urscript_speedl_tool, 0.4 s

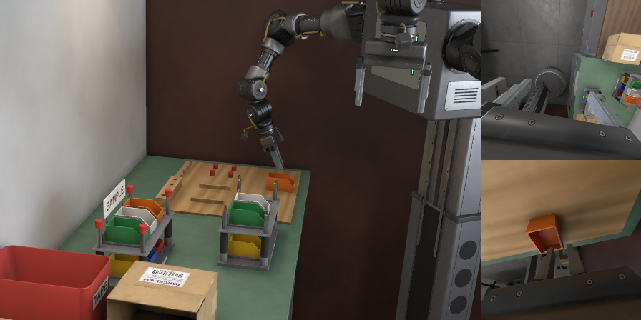R 171 751 2151, 40 91 -6, 16 0 99, 24. L 307 294 1239, 0 100 0, -95 0 32, 110. Base. Camera 840, 1 33 95, 100 -4 0

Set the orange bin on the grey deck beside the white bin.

speedl(in_tool([0.010, 0.000, 0.026, 0.00, 0.00, 0.00]), a=5) # right
rq_move(200) # right
speedl(in_tool([0.000, 0.000, 0.000, 0.00, 0.00, 0.00]), a=5) # left
rq_move(0) # left
set_base([0.000, 0.000, 0.000])
